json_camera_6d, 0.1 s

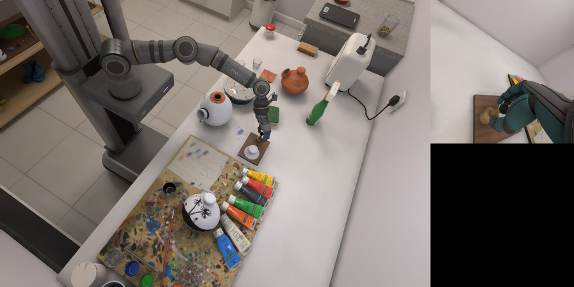R 203 -38 1001, -8 49 87, 27 85 -45, 28, tips 13 19 104, 18 60 105, 4 60 105. Base. Camera 1633, 8 -49 -87
{"arm": {"position": [0.203, -0.038, 1.001], "rotation": [0.960, -0.195, 0.199, 0.267, 0.850, -0.455], "gripper": 0.028, "thumb": [0.013, 0.019, 0.104], "index": [0.018, 0.060, 0.105], "middle": [0.004, 0.060, 0.105]}, "base": [0.000, 0.000, 0.000]}

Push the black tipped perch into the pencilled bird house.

{"arm": {"position": [0.203, -0.038, 1.001], "rotation": [0.960, -0.195, 0.200, 0.267, 0.850, -0.455], "gripper": 0.026, "thumb": [0.013, 0.021, 0.104], "index": [0.018, 0.058, 0.105], "middle": [0.004, 0.057, 0.105]}, "base": [0.000, 0.000, 0.000]}
